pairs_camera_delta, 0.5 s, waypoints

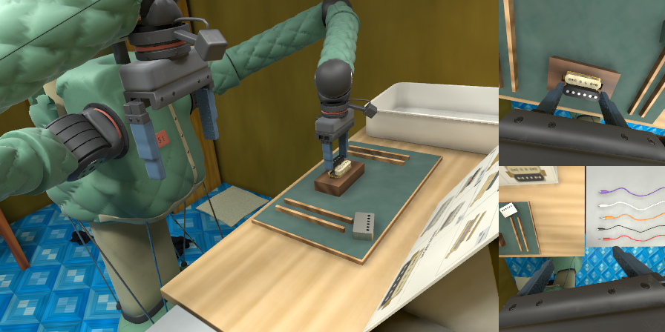R -84 -23 489, 13 89 45, -46 45 -76, 110. L 223 -19 954, 13 89 45, -63 42 -65, 66. Camera 515, -13 -89 -45

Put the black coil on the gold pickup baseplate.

R: position x=+0 y=+0 z=+0 rotation rx=+0.1 ry=+0.0 rz=+0.0 | L: position x=+2 y=+9 z=+6 grip=-10
